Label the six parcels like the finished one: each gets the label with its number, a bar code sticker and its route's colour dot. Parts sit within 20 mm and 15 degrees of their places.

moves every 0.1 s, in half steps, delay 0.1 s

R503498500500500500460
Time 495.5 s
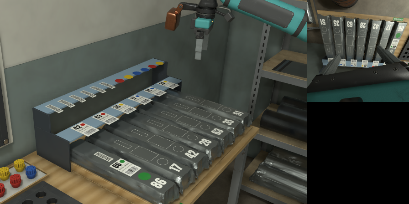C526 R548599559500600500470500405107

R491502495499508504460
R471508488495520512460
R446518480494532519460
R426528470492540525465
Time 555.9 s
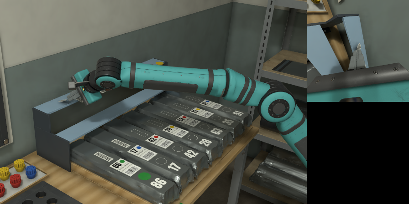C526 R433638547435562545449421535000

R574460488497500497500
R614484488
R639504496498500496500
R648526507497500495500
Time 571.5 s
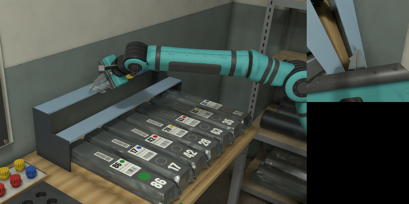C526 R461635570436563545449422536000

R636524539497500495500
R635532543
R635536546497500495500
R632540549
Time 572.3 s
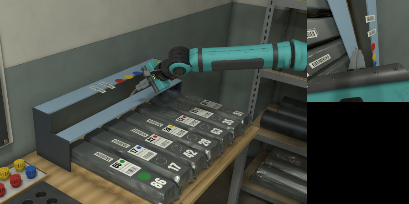C526 R500647584438566543446425538000

R623558554
R620566551497500495500
R611572549
R588570539
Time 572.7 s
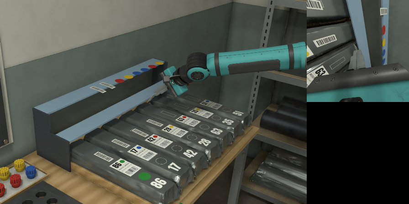C526 R515655591440568542444427539000

R561562527498500496500
R535542515
hold
R509508502
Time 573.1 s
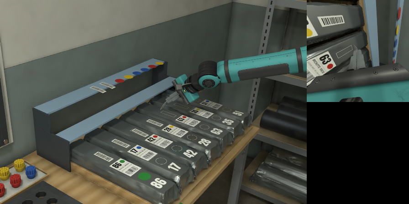C526 R525664596441569541443428539000

hold
hold
hold
R512512492491502489500
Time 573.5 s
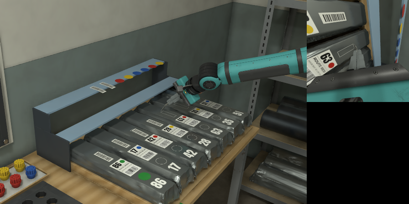C526 R525665596441570541443428539000

R523528486484502478500
R528546480478500470500
R527554481478500467500
R520550486478500470500
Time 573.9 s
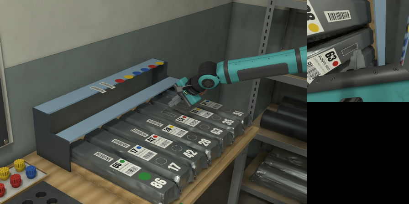C526 R528669594449578536436437545000

R512538492480500472500
R504520498480500472500
R499508502478500467514
R499502502473500464500
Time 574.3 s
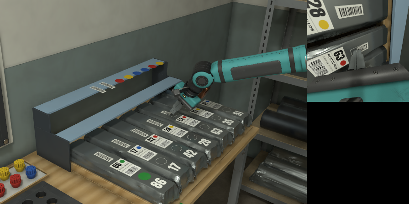C526 R530675593461588527428453551000

R500502500472498459516
R503504497469498457500
R503506497469498457505
R505510497469500457500
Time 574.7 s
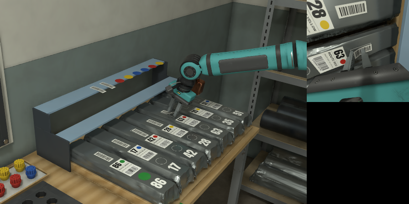C526 R530676593484598511420480556026

R507514495470500458500
R507512495478500467500
R507508495487500481514
hold
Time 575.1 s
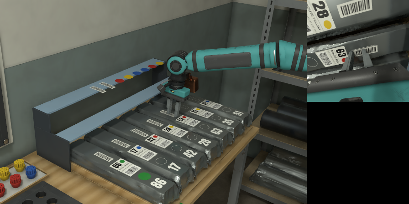C526 R530678592501600499418501557035

hold
hold
hold
R490478494508500509500
R474452488514500520500
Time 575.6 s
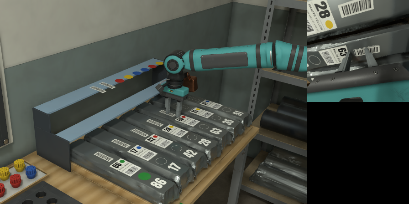C526 R530677592501600500418501557040

R444422475522500533500
R417406465525500538490
R392406459527500539500
R375414455527500539500
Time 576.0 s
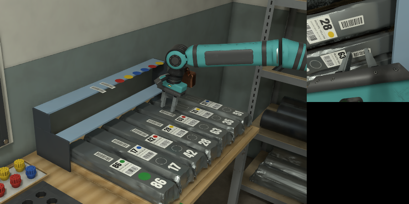C526 R517664587483598512420479556030

R367422455527500539500
R361428456528500541500
R357434460528500541500
R353442465527500542500
